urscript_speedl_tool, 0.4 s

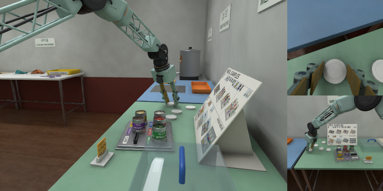R 171 319 1165, 28 91 31, 75 0 -66, 58. Base. Camera 1205, 0 23 97, 100 2 0

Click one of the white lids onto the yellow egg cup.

speedl(in_tool([-0.110, 0.032, -0.124, -0.01, 0.00, 0.04]), a=5)
rq_move(185)
set_base([0.000, 0.000, 0.000])
